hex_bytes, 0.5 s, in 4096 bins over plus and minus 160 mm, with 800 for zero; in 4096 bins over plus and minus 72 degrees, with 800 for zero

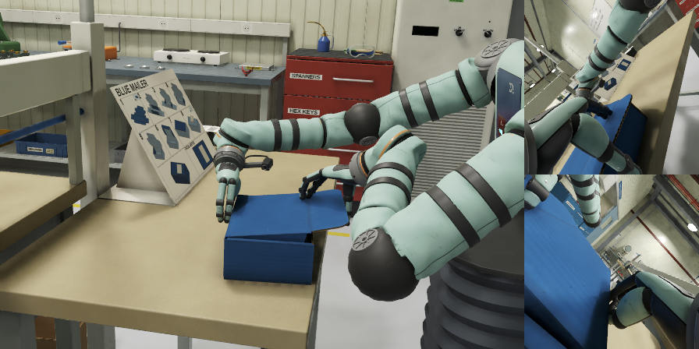R -51 394 1009, -4 91 -42, -9 -42 -90, 7, tips 13 30 104, 18 49 105, 3 49 105. L 138 366 1011, -22 96 19, 73 29 -62, 81, tips 13 11 103, 18 -86 105, 4 -89 105. Base. Camera 1255, 1 29 96, 100 -4 0

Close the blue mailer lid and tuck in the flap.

800800800800800800E9780080080080080080080080080083484D7F77B07F97E60B38008008007F783980D8027F37FD800800800
